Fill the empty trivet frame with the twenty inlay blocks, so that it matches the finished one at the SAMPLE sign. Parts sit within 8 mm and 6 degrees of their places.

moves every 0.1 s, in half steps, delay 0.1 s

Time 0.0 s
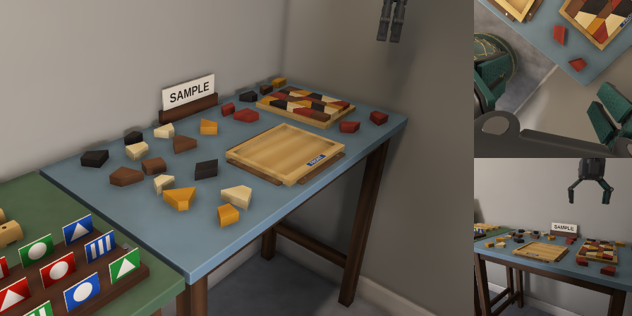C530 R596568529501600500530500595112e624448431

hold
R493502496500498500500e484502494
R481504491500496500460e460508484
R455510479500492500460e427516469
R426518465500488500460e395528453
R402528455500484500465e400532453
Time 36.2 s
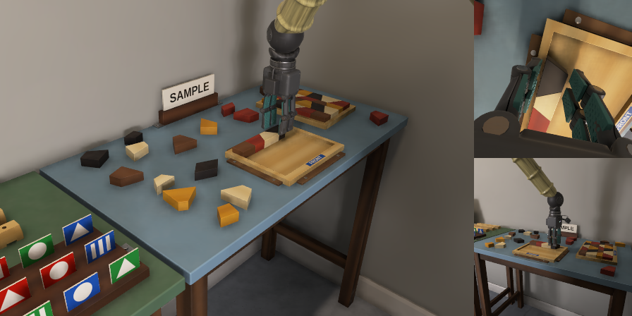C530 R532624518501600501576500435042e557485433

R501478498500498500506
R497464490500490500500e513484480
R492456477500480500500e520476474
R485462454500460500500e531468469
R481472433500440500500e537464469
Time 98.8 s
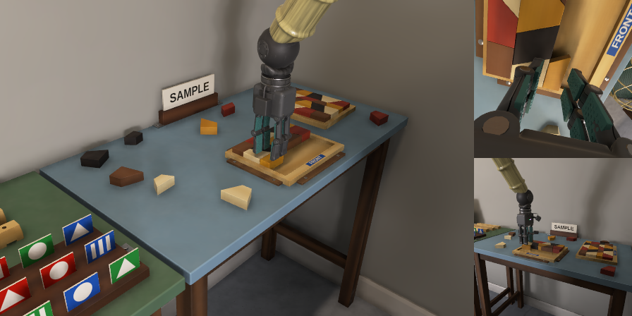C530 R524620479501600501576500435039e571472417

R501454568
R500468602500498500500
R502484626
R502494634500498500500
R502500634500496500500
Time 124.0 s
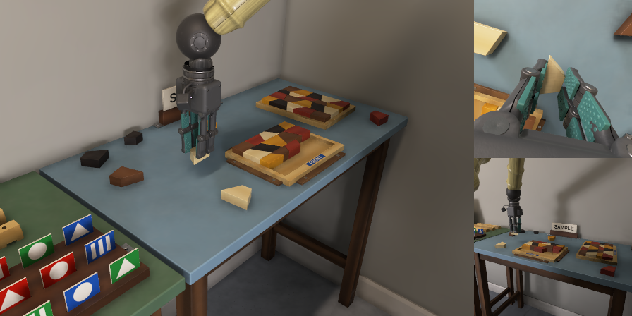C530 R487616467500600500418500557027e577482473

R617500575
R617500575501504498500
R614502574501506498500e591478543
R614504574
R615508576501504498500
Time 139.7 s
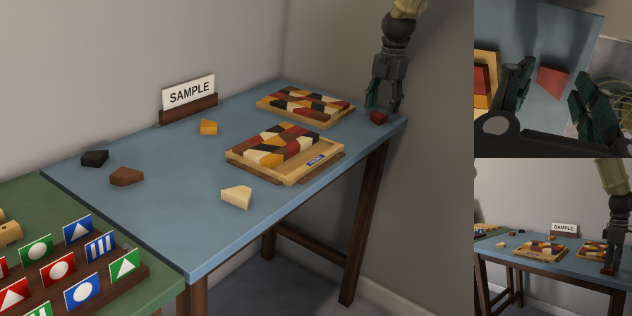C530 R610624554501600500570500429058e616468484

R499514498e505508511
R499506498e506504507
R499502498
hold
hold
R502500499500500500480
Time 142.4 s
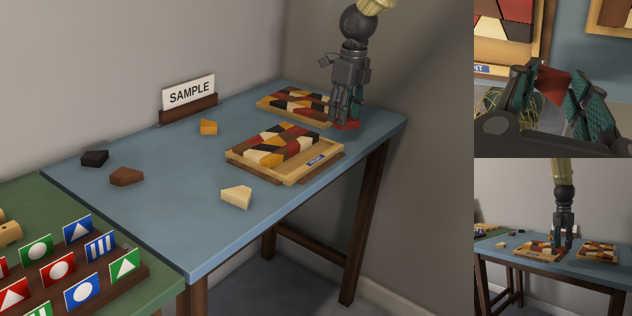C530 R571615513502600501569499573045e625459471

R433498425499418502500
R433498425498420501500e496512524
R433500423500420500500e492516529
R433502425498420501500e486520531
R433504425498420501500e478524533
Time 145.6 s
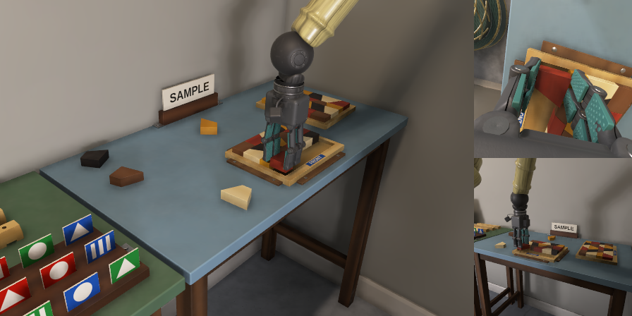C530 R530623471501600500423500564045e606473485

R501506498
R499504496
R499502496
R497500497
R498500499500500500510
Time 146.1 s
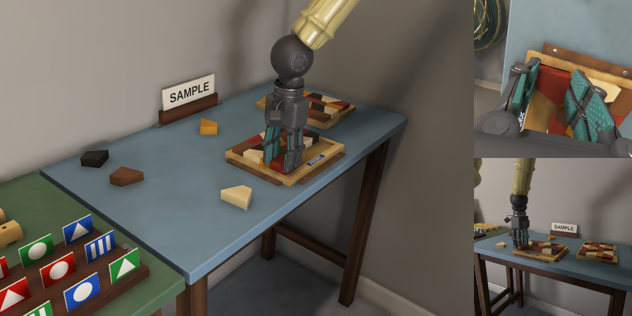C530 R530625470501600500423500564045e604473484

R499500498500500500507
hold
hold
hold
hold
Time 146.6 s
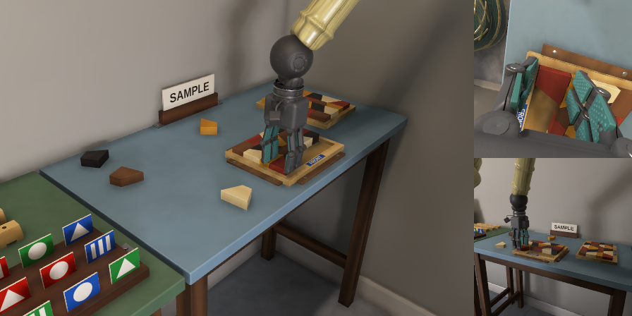C530 R530625470501600500423500564052e604473484

R500494500
R499486498500500500506
R496476495500508500500
R490472488500518500500
R481476476500536500500e489480461
R473484464502552499500e471478440
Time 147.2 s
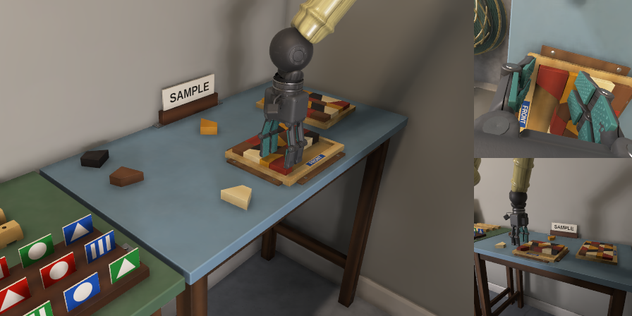C530 R529620469500600500428500569058e606471482

R465490458502564499500e457480423
R462496455500570500500e451484416
R464500454498570501500e451486416
R465500456498570501500e453490415
R463502456500570500500e455496415
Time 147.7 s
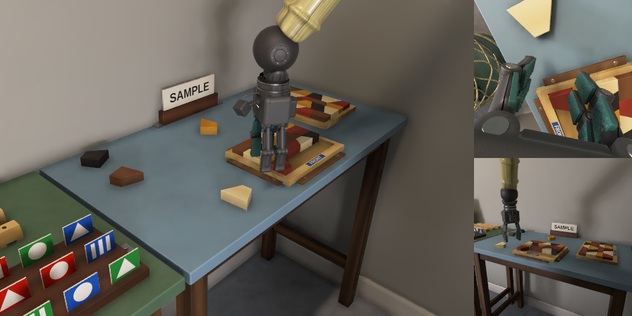C530 R520618458501600501479500598058e594466462

R464504454500570500500
R465506456500566500500
R470508461500558500500
R477508469500546500500
R482506480499534502500
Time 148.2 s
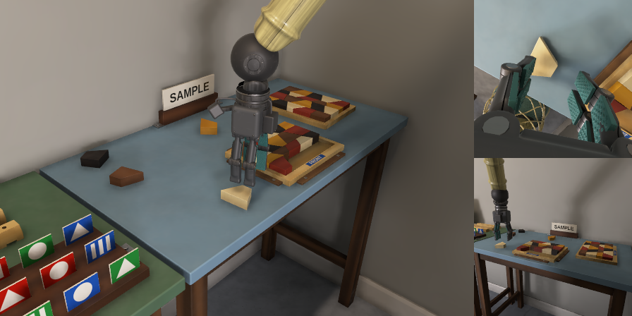C530 R511620447501600501541498591058e582466439

R490504488499520502500
R496502495500510500500
hold
hold
hold
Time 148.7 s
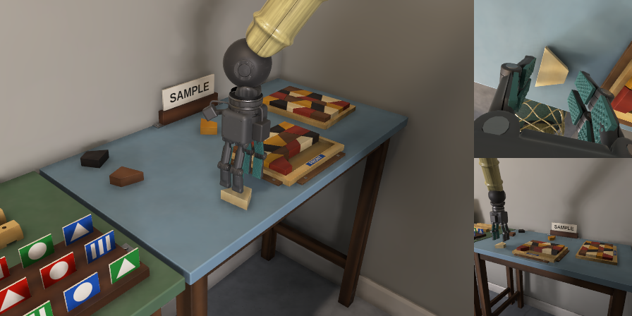C530 R508621444501600501557499582058e579467432

R500508500
R500518500
R500524500
R500526500
R500522500
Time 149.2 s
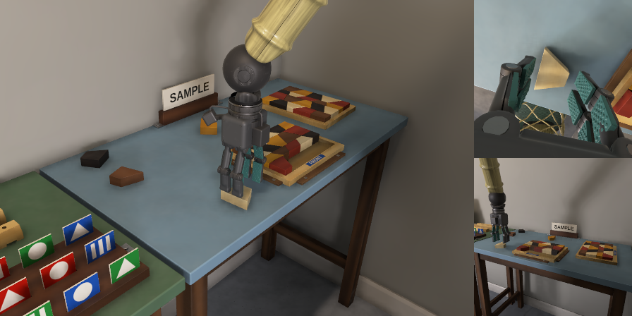C530 R508624444501600501557499582058e577469433

R500516500
R500508500
hold
R500500500
R500500500500500500480
hold
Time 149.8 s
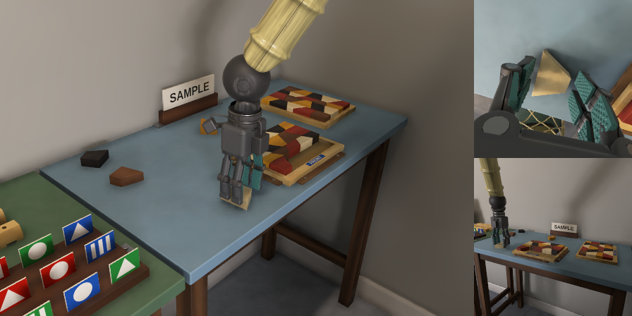C530 R508628444501600501557499582058e574471433

hold
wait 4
R499500498500500500504
hold
hold
hold
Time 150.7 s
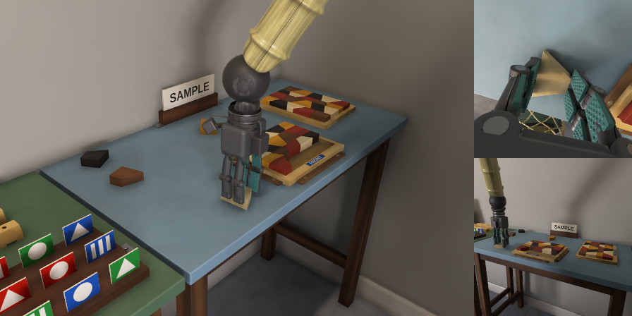C530 R508628444501600501557499582045e574471433

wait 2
R500490500
R502478501500498500500
R506462507500492500500
R513454515500482500500
R526458532500464500500
R540472547500448500500
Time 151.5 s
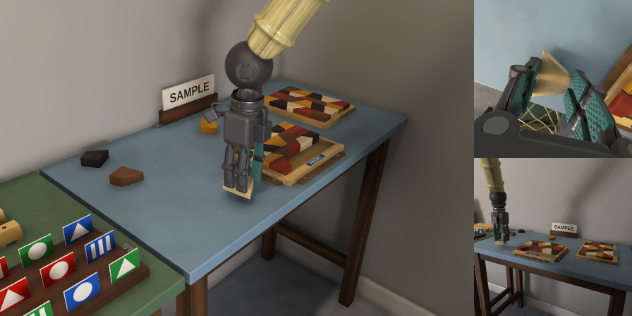C530 R509621446501600501551499586045e580467435

R547486555500436500500
R550496559500432500500
R550498561500430500500
R551500563502430499500e558508602
R551502563502430499500e559514600
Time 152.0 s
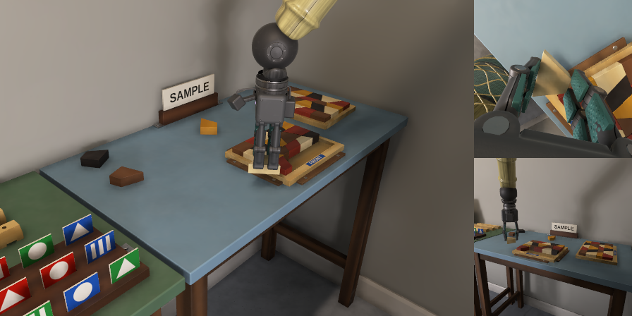C530 R522617460500600500494500600045e596464459

R550504561501430498500e561518593
R547506557501434498500e559520585
R544508552500440500500
R534506540500452500500
R525504528502466499500
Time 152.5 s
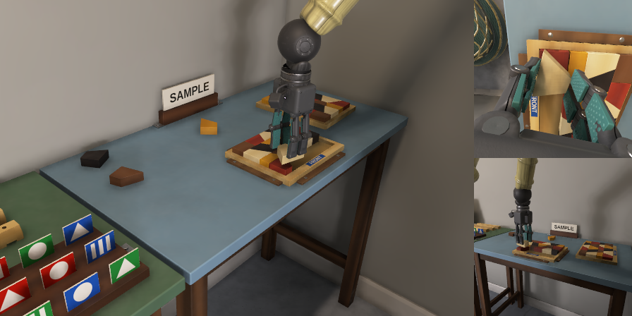C530 R535618476501600500436501577045e613470485

R513502515502480499500
R506502507502492499500
hold
R502500499500500500500
hold
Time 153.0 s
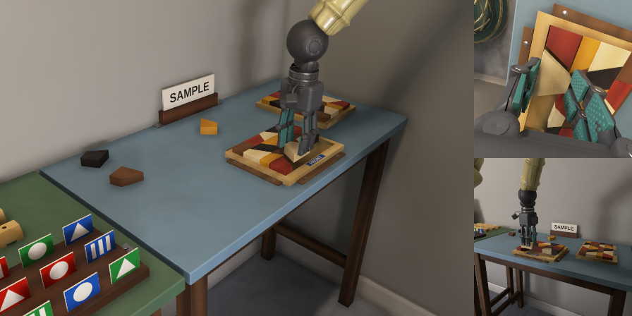C530 R539619480501600501423500564045e618472490

hold
hold
R499502498
R499506498
R500510500
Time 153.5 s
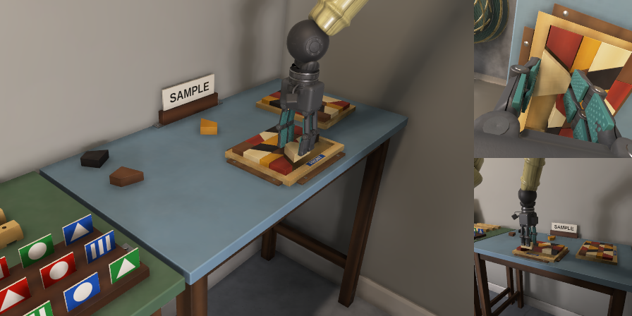C530 R539619480501600500423500564045e618472490

R500510500
R500510500
R499510498
R499510498
R500508500
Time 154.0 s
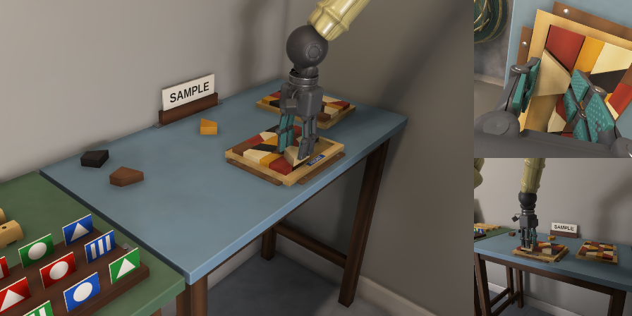C530 R539622480501600500423500564045e616473490

R500508500
R499508498
R497506497
R497502497
R499500496
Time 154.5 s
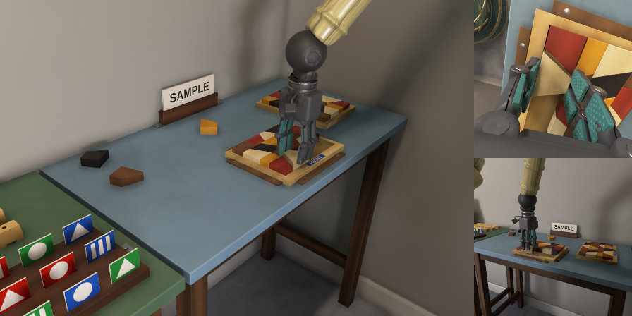C530 R539624480501600500423500564045e613473490

R499500496500500500510
R499500498500498500507
hold
R500500500500500500500
hold
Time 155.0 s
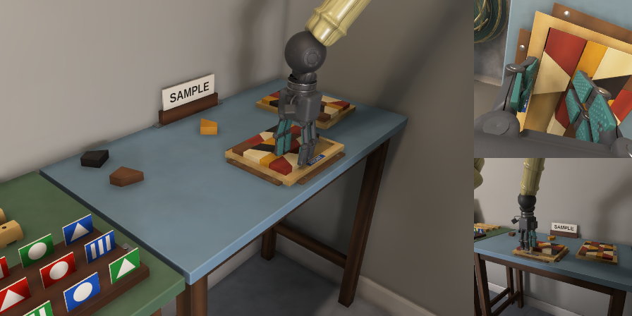C530 R538625480501600500423500564052e613473490

hold
R500488500
R498474499500502500506
R487458497500508500500
R470450496500520500500
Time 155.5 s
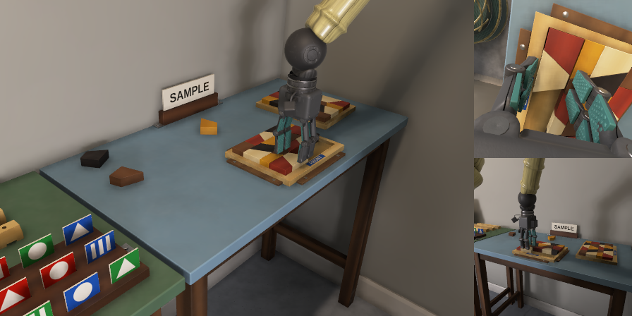C530 R538622480501600500423500564055e615472490

R434456496500540500500
R405470494499560498500e435496454
R384484493499574498500
R376494493500578500500
R373498492501580502500
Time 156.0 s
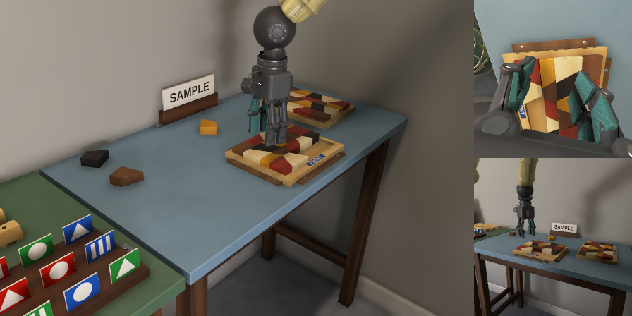C530 R518613479502600500458500591058e603470479

R371500493501582502500
R373500492501580502500
R373500492501580502500
R374500494501580502500e405548435
R374500494501580502500e408556439
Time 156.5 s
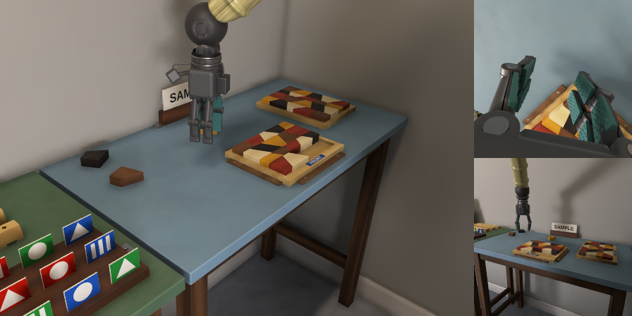C530 R484612478502600500532499595058e574478459

R372502496501582502500e409566436
R374504496502582501500e410576440
R374510494502580501500e413588448
R376516495501578502500
R381526498501576502500
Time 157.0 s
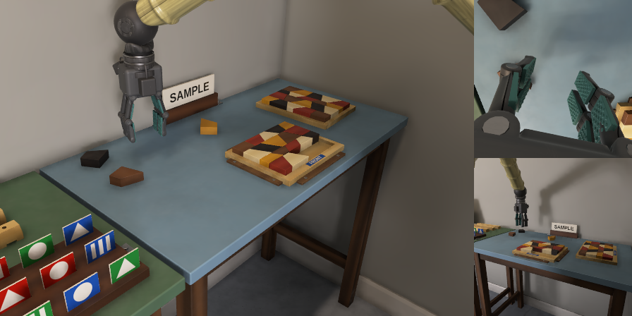C530 R449613477502600500589498546058e549498444

R394530499502570501500
R416528499502554501500
R439522498501538504500
R466512503501524504500
R484506502502512501500
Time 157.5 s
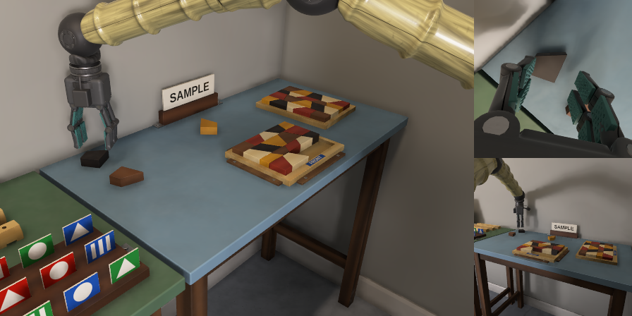C530 R423620476502600500600498491058e532527440

hold
hold
hold
R501500502
hold
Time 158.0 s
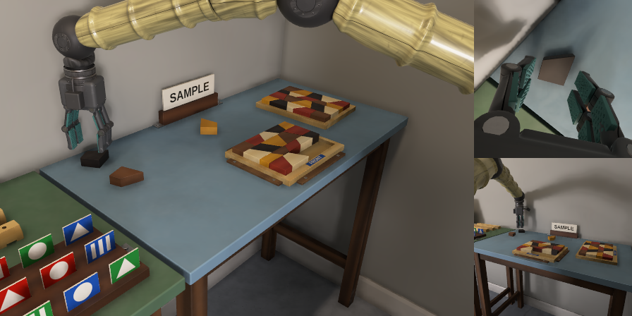C530 R421621476501600501599499485058e530530440

R501500502
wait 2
R500500500
hold
R500500500
R500508500
R502518499
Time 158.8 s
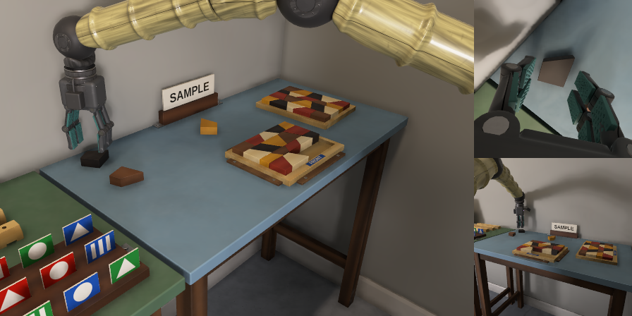C530 R421621476501600501599499486058e530530440

R502526499
R501526498500502500500
R501520498
R500514500
R500508500
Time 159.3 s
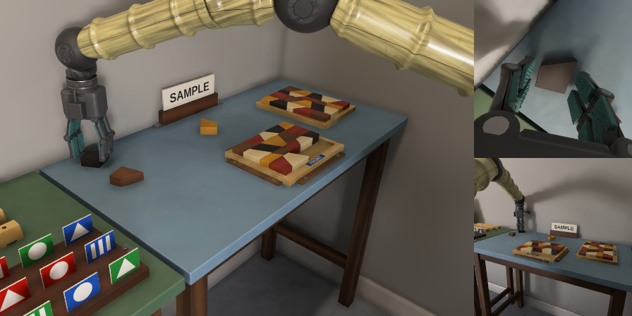C530 R421627476501600501599499485058e530532440

R500504500
hold
R500498500500500500480
hold
hold
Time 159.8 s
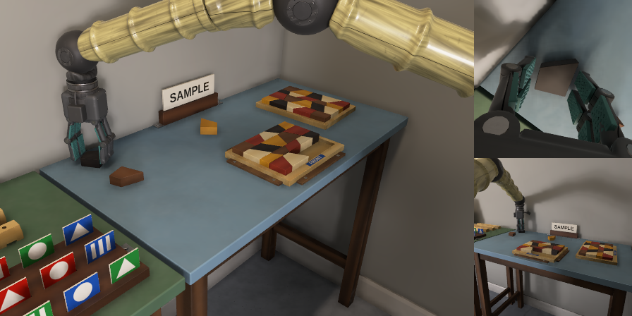C530 R421628476501600501599499485057e529533440

hold
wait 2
R502500499500500500504
R502498499
R499488498
R502474499500498500500
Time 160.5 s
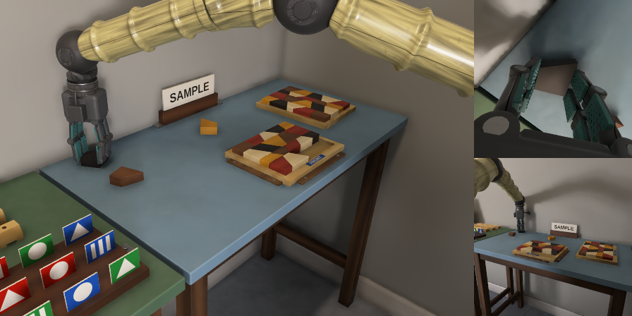C530 R421628476501600501599499485045e529533440

R515454500500490500500
R534444503500480500500
R569448508500460500500
R601464513498440501500
R623480515498428499500
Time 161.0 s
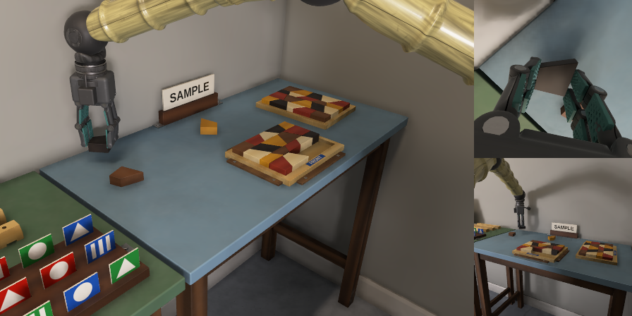C530 R429618477501600501600499502045e536518439

R633492516499422498500
R635498516499418498500
R637498515499418498500
R638498517499418498500e595426571
R636498518501418498500e598438576
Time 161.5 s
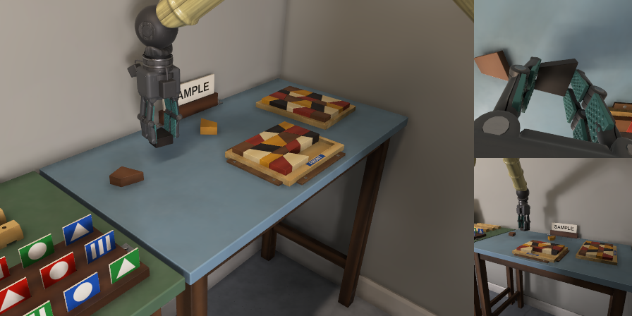C530 R465615481500600501573500568045e559488450

R636500518501418498500
R636500518499420498500
R636500518499420496500
R636500520499418498500
R636504520501418498500
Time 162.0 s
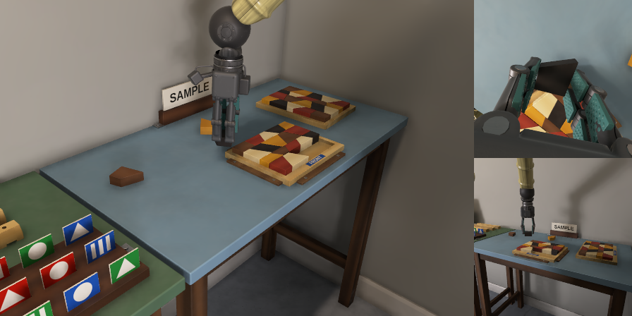C530 R502615484500600500506500600045e588474470

R636508518501420498500
R627514516501426498500e608498575
R615516517499432498500e601508569
R594514515499444496500e579510553
R567512510501460498500e556508536
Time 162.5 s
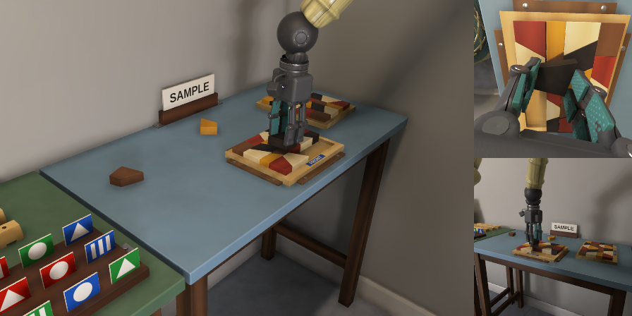C530 R537617488500600500438500578045e618471489

R539508506501478498500e531506520
R518504503501490498500
hold
hold
hold
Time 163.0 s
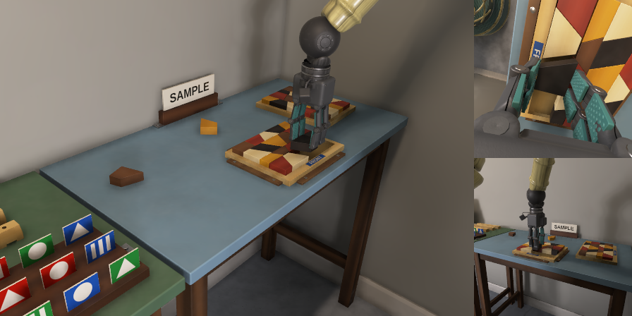C530 R547619489501600501423500564045e627472494

hold
hold
hold
R499498498
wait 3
R499502498
R499506498
R499508498
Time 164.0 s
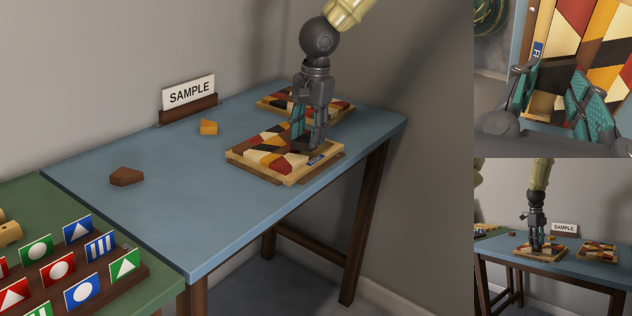C530 R546619489501600501423500564045e626472494

R500510500
R500510500
R499510498
R499508498
R500508500
